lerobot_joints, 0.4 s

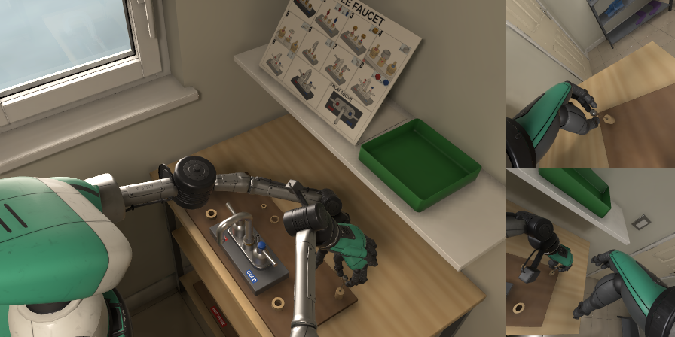R joints 101 17 -87 84 -117 82 -112, 570 27 327, 0 0 -100, 100 0 0, 96, tips 15 -12 123, 21 106 124, 4 106 125, -13 107 122, -28 104 102. L joints 83 17 -97 37 124 -53 -59, 649 90 114, -1 0 -100, -42 91 0, 17, tips 15 -31 125, 24 -63 125, 6 -62 126, -10 -40 66, -21 -39 60. Torso joints 303. Base. Camera 195 -479 1237, 22 65 -73, 95 -31 2
{"right_j1.pos": 101.3, "right_j2.pos": 17.1, "right_j3.pos": -86.6, "right_j4.pos": 84.2, "right_j5.pos": -117.5, "right_j6.pos": 81.8, "right_j7.pos": -111.7, "right_grip.pos": 100, "right_thumb_x.pos": 14.9, "right_thumb_y.pos": -12.0, "right_thumb_z.pos": 123.1, "right_index_x.pos": 21.1, "right_index_y.pos": 105.6, "right_index_z.pos": 124.2, "right_middle_x.pos": 3.9, "right_middle_y.pos": 106.3, "right_middle_z.pos": 125.3, "right_ring_x.pos": -12.5, "right_ring_y.pos": 106.7, "right_ring_z.pos": 121.6, "right_little_x.pos": -28.2, "right_little_y.pos": 104.4, "right_little_z.pos": 102.2, "left_j1.pos": 83.3, "left_j2.pos": 16.8, "left_j3.pos": -97.0, "left_j4.pos": 37.3, "left_j5.pos": 124.0, "left_j6.pos": -52.5, "left_j7.pos": -58.9, "left_grip.pos": 17, "left_thumb_x.pos": 15.4, "left_thumb_y.pos": -30.9, "left_thumb_z.pos": 124.6, "left_index_x.pos": 23.7, "left_index_y.pos": -62.7, "left_index_z.pos": 125.4, "left_middle_x.pos": 6.3, "left_middle_y.pos": -62.3, "left_middle_z.pos": 125.5, "left_ring_x.pos": -9.7, "left_ring_y.pos": -40.4, "left_ring_z.pos": 66.1, "left_little_x.pos": -21.0, "left_little_y.pos": -39.2, "left_little_z.pos": 59.5, "t1.pos": 303.0, "forward.pos": 0.0, "left.pos": 0.0, "turn_left.pos": 0.0}

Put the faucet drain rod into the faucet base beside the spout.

{"right_j1.pos": 101.3, "right_j2.pos": 17.1, "right_j3.pos": -86.6, "right_j4.pos": 84.2, "right_j5.pos": -117.5, "right_j6.pos": 81.8, "right_j7.pos": -111.8, "right_grip.pos": 100, "right_thumb_x.pos": 14.9, "right_thumb_y.pos": -12.0, "right_thumb_z.pos": 123.1, "right_index_x.pos": 21.1, "right_index_y.pos": 105.6, "right_index_z.pos": 124.2, "right_middle_x.pos": 3.9, "right_middle_y.pos": 106.3, "right_middle_z.pos": 125.3, "right_ring_x.pos": -12.6, "right_ring_y.pos": 106.7, "right_ring_z.pos": 121.6, "right_little_x.pos": -28.2, "right_little_y.pos": 104.3, "right_little_z.pos": 102.2, "left_j1.pos": 83.3, "left_j2.pos": 16.8, "left_j3.pos": -96.9, "left_j4.pos": 37.2, "left_j5.pos": 124.0, "left_j6.pos": -52.6, "left_j7.pos": -59.0, "left_grip.pos": 0, "left_thumb_x.pos": 15.4, "left_thumb_y.pos": -35.6, "left_thumb_z.pos": 124.2, "left_index_x.pos": 23.8, "left_index_y.pos": -56.9, "left_index_z.pos": 125.5, "left_middle_x.pos": 6.3, "left_middle_y.pos": -53.6, "left_middle_z.pos": 125.6, "left_ring_x.pos": -9.7, "left_ring_y.pos": -40.3, "left_ring_z.pos": 65.6, "left_little_x.pos": -20.9, "left_little_y.pos": -38.6, "left_little_z.pos": 60.1, "t1.pos": 302.9, "forward.pos": 0.0, "left.pos": -0.1, "turn_left.pos": 0.0}
